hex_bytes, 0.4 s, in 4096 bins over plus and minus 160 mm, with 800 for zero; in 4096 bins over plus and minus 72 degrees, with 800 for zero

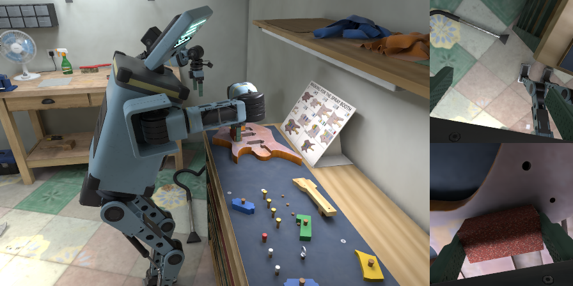R 90 639 1312, 1 100 0, -21 0 98, 79. L -102 520 1632, 1 100 1, 31 0 -95, 110. Base. Camera 711, -1 46 89, 100 2 0

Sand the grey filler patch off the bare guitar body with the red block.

7CB4CF8008008008005FA800800800800800800000800803801
